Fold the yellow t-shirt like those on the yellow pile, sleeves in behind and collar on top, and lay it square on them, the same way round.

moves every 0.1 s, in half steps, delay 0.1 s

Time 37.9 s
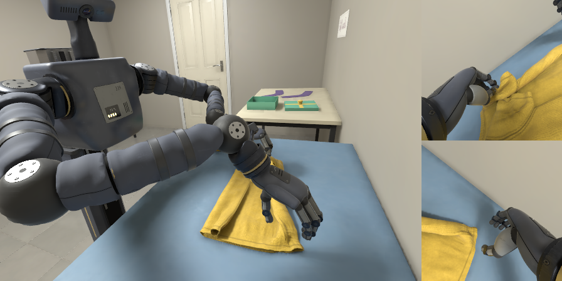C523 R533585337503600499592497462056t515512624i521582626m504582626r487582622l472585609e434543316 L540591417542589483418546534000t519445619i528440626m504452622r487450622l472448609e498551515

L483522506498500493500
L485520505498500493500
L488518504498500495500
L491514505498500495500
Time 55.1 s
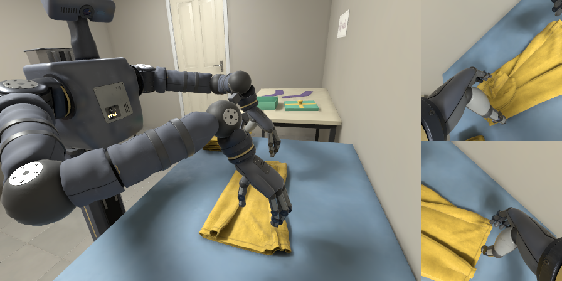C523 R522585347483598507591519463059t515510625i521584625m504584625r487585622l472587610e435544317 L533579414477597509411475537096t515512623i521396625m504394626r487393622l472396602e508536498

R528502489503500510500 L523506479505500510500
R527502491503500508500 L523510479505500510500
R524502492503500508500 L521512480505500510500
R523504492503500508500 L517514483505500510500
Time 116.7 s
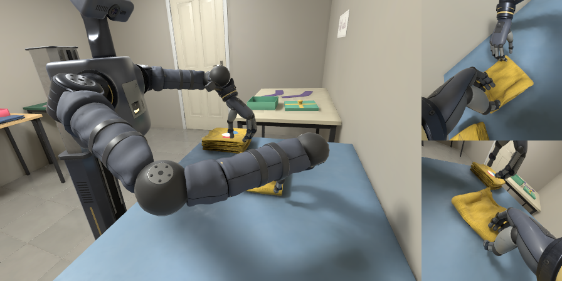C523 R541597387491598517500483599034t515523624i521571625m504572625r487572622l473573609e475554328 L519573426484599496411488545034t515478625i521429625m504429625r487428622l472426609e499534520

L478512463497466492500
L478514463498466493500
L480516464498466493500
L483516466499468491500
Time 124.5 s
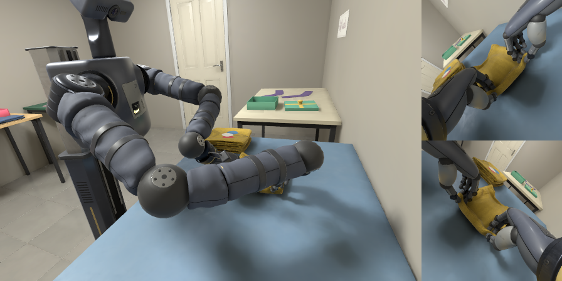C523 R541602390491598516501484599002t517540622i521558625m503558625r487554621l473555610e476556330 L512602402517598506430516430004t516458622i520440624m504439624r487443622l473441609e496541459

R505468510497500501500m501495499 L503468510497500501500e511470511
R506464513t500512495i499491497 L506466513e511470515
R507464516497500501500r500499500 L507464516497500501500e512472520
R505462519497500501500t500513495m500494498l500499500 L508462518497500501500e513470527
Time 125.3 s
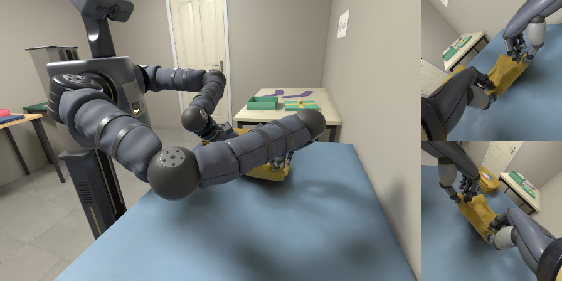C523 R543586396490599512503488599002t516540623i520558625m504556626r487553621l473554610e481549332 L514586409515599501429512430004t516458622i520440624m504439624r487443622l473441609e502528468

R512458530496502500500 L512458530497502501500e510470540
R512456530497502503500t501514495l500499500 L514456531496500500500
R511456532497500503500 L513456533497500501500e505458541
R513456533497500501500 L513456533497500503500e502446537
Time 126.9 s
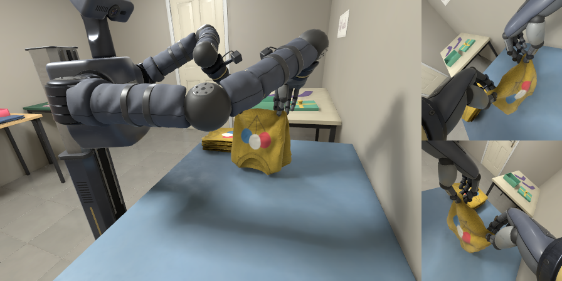C523 R552549418486599502505498600002t516540623i520558625m504556625r487551621l473553610e497526354 L523549431511599491427502431004t516458622i520440624m504439624r487443622l473441609e497487496

R500472504 L500474506
R499476504497500501500 L501476503
R499480502 L501480503500502500500
R501488503 L499488502
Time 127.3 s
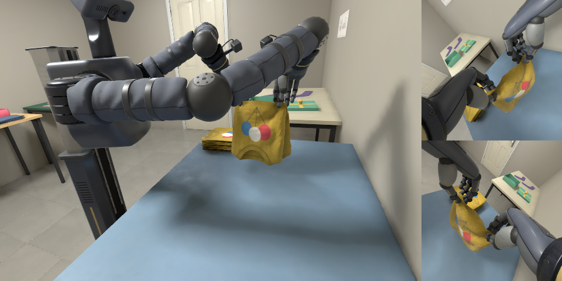C523 R552543420485599501505500600002t516540623i520558625m504556625r487551621l473553610e498522357 L523543432510599490427501431004t516458622i520440624m504439624r487443622l473441609e496484499

hold
hold
hold
L500500500
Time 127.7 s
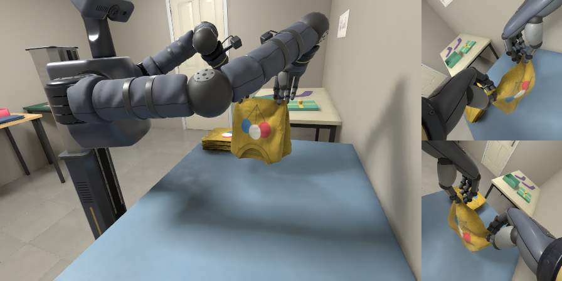C523 R552542420485599501505500600002t516540623i520558625m504556625r487551621l473553610e498521358 L523541433510599490427500432004t516458622i520440624m504439624r487443622l473441609e495484500

hold
hold
hold
hold
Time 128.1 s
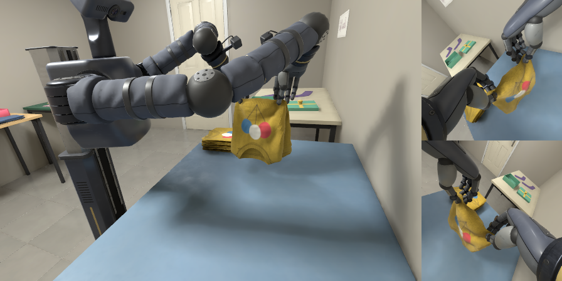C523 R552542420485599501505500600002t516540623i520558625m504556625r487551621l473553610e498521358 L523541433510599490427500432004t516458622i520440624m504439624r487443622l473441609e495484500

hold
hold
hold
hold
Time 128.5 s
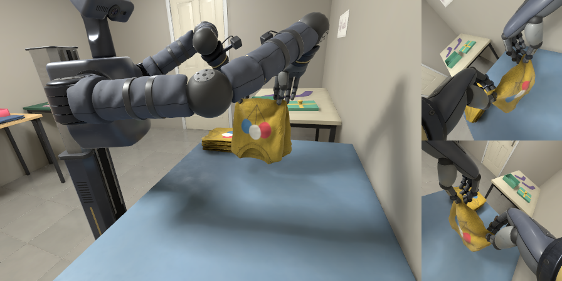C523 R552542420485599501505500600002t516540623i520558625m504556625r487551621l473553610e498521358 L523542433510599490427500432004t516458622i520440624m504439624r487443622l473441609e495484500

hold
hold
hold
R499498504500504500500 L499498508498502499500e494492515
R497496507500508500500 L499498519496506499500e487484527
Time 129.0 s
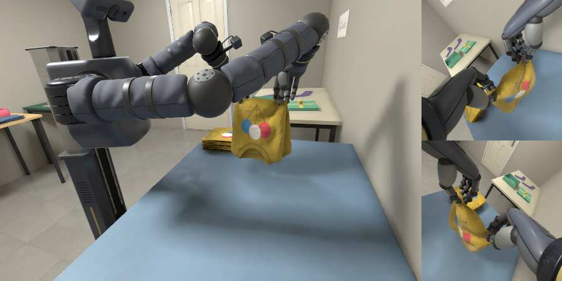C523 R552542420485599501505500600002t516540623i520558625m504556625r487551621l473553610e498521358 L523542433510599490427500432004t516458622i520440624m504439624r487443622l473441609e495484500

R496496511500508500500 L499496525496508499500e485484533
R495496513500510500500 L501496526497510501500e486488535
R496496516497512501500 L502496527499512502500e487494540
R495496517497512501500 L501496530499512502500e487500544
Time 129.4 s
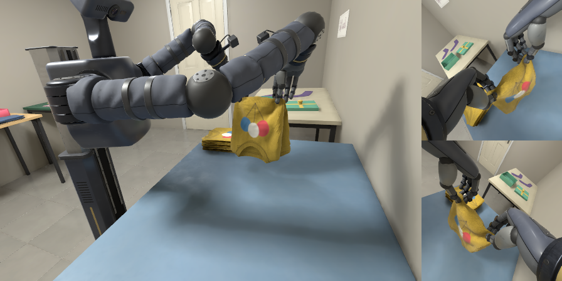C523 R551541422485599502511500599002t516540623i520558625m504556625r487551621l473553610e498521356 L523541437510599487423499436004t516458622i520440624m504439624r487443622l473441609e493481506

R492496520499514502500 L499496534497512501500
R491494522499516502500 L501494537497514501500
R489494523497516501500 L501494537497516501500
R489494523497516501500 L500496539497518501500
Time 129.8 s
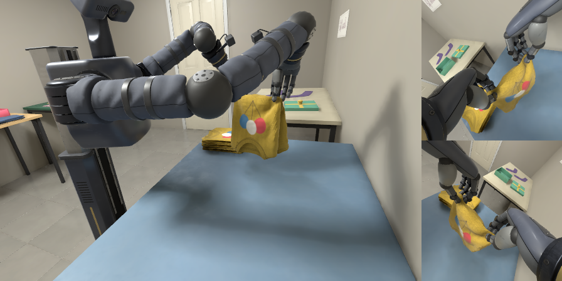C523 R550540426483599502522502598002t516540623i520558625m504556625r487551621l473553610e497521356 L524540445507599485417497444004t516458622i520440624m504439624r487443622l473441609e490482517

R488496525497518501500 L500496543499518502500
R487496527497520501500 L500496545499518502500
R482494529499520502500e500486496 L497496546497520501500
R481494531499520502500e499488497 L499494547497522501500i500507498e467532567
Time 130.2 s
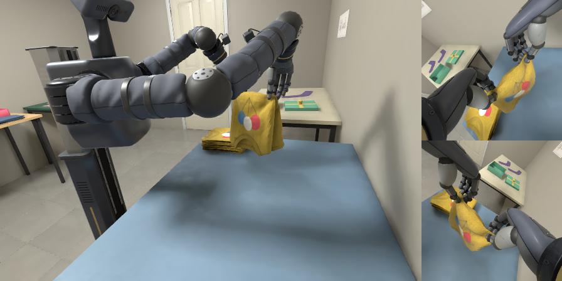C523 R547539432483598502535504593002t516540623i520558625m504556625r487551621l473553610e497520356 L524539454504598483410496456004t517458622i520440624m504439624r487443622l473441609e485485531

R479494531499522502500 L498494549497522501500
R479496532497522503500 L497496551499522504500
R478494534497522503500 L497496551499522504500l500501500
R473496535499524502500 L496496548497524503500i500508498
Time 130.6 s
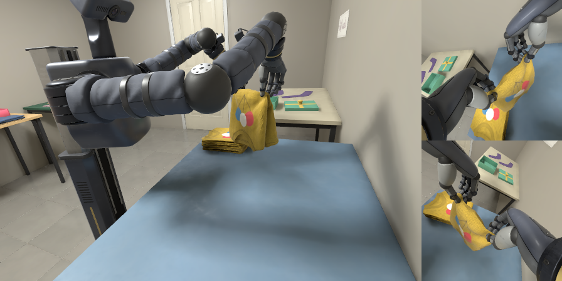C523 R543538439481598504550506586002t515540623i520558625m504557625r487551621l473553610e497517356 L523538464499598481404494472003t517458622i520440624m504439624r487443622l473441609e477492545

R472498534499524502500 L494496549497524503500
R472496534499524504500 L494498549499524502500
R469496535499524504500 L494498549499524502500t500489496m501503499r500501500
R468496537499524504500 L494496549499524504500
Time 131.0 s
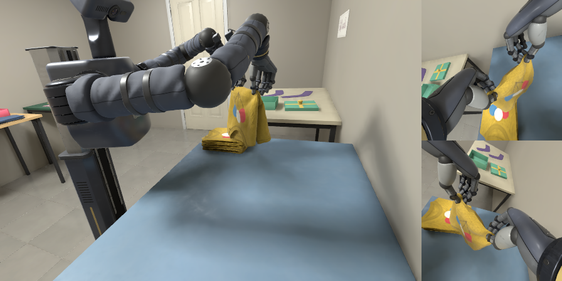C523 R537537447480598506565508576002t515540623i520557625m504557625r487551621l473553610e498515358 L522538475493598480401491490003t517458622i521441625m504439624r487443622l473441609e467500556

R466498538499524504500 L492498548499524504500m500504499e453520531
R465498535499526504500 L492498546499526504500i500508497l500501500
R465498535499526504500 L491498544499526504500r500501500
R465498535499524504500 L490498541500524504500i500509497
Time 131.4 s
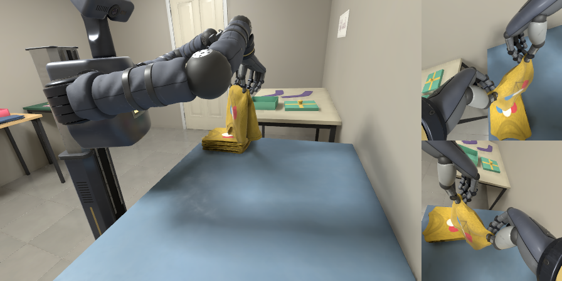C523 R530537456479597509578511562002t515540623i520557625m504557626r487551621l473553610e498511362 L520537486487597480401489509003t518458622i521441625m504440624r487444622l472442609e457505563

R462498537499524504500e500476528 L488500541501524503500
R461498534500524504500e499474525 L489500539499524502500
R461498534500522504500 L486498535499524504500
R462500532499522504500 L487498534500522504500t499488495
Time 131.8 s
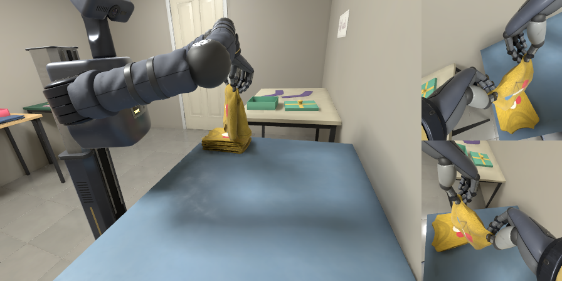C523 R521536464478597512587514547002t514540623i520557625m504557626r487551621l473553610e498507368 L518537495482597483405487528003t518458622i521441625m504440624r487444622l472442609e450509567

R462500532499522502500 L488502532501522503500
R462500530501522503500i500490497 L486502529501522503500
R461500528500520504500 L483500528500520504500
R462500526500520504500 L484500524500520504500
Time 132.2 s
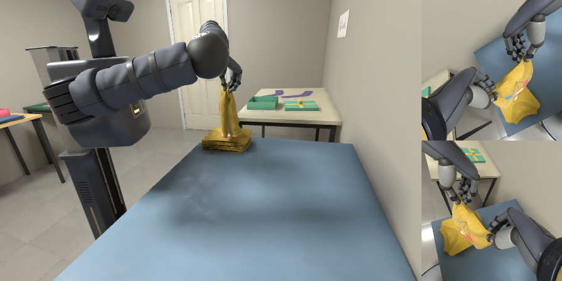C523 R513537471478596516594516531002t514540623i521557625m504557626r487551621l473553610e498503376 L515537503476596487411484543002t518458622i521441625m504440624r487444622l472442609e446512569

R463500524499518502500e491470529 L485500522501518503500
R465500523499516502500e485454526 L486500520499518502500
R466500521501516503500l500499500e482450523 L485500518499516502500
R467500519501516503500e482456523 L486500514501514503500
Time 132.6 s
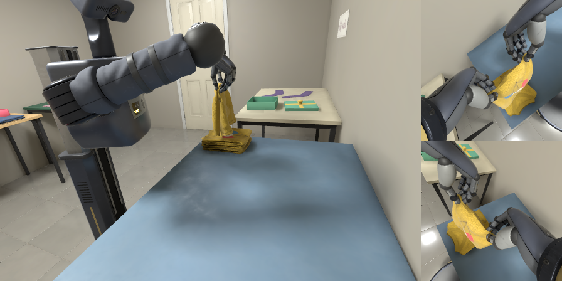C523 R505537477479596519597518518002t514540623i521557625m504557626r487551621l473553610e496497383 L511537508473596490419482556002t518458622i521441625m504440624r487444622l472442609e444513570

R470500516501514503500e480458522 L485500511501514503500
R473500515501512503500i499490496e480460522 L487502510501514503500
R476500512499512502500e486474520 L488502508501512503500
R477500510499510502500e490484520 L488500508502510501500
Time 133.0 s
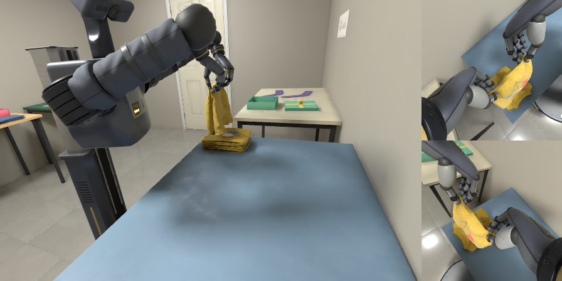C523 R498537481479595522598519507002t514540623i521557625m504557626r487551621l473552610e492487388 L508537511470595494426481564002t518458622i521441625m504440624r487444622l472442609e442514570

R481500510501508503500e490484515 L489500506500510500500
R484500509502508501500m500493497e489482513 L490500503499508502500
R490500505e492490510
Re497496503
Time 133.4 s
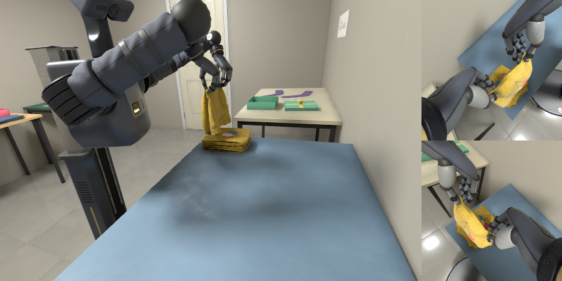C523 R494537484480595524598521500002t514540623i521557625m504557626r487551621l473552610e490483391 L506538513469595496431480569002t518458622i521441625m504440624r487444622l472442609e442514570

hold
hold
hold
hold
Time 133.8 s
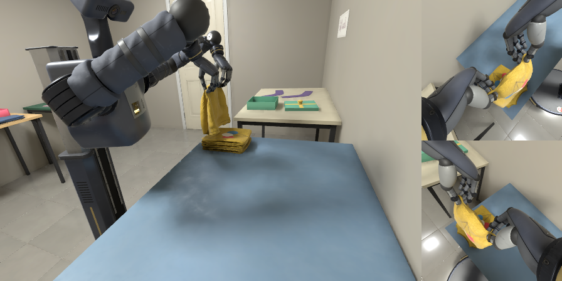C523 R494537484480595524598520499002t513540623i521557625m504557626r487551621l473552610e489483392 L506538513469595496431480569002t518458622i521441625m504440624r487444622l472442609e442514570

hold
hold
hold
hold
